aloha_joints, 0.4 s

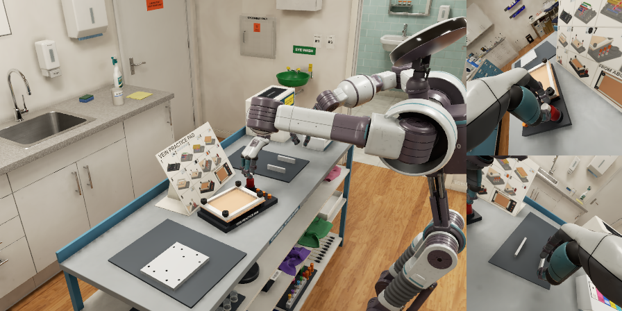R joints 97 71 -94 128 -135 66 -109, 598 -280 164, 0 1 -100, 100 -5 0, 24, tips 21 35 153, 30 80 155, 6 80 154. L joints 111 13 -117 86 83 -101 158, 709 39 113, 0 2 -100, -8 -100 -3, 14, tips 22 -40 154, 34 -75 155, 9 -74 155. Torso joints 531. Base. Camera -115 1495 1023, 48 -76 -44, -85 -52 -3
[1.931, 0.225, -2.034, 1.501, 1.442, -1.759, 2.754, 0.11, 0.022, -0.040, 0.154, 0.034, -0.075, 0.155, 0.009, -0.074, 0.155, 1.691, 1.234, -1.649, 2.240, -2.349, 1.158, -1.899, 0.20, 0.021, 0.035, 0.153, 0.030, 0.080, 0.155, 0.006, 0.080, 0.154, 0.531, 0.000, 0.000, 0.000]

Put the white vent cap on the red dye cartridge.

[1.926, 0.224, -2.035, 1.499, 1.439, -1.756, 2.755, 0.11, 0.021, -0.040, 0.153, 0.034, -0.076, 0.155, 0.009, -0.075, 0.155, 1.691, 1.234, -1.649, 2.241, -2.349, 1.158, -1.899, 0.21, 0.021, 0.035, 0.153, 0.030, 0.080, 0.155, 0.006, 0.080, 0.154, 0.531, 0.000, 0.000, 0.000]
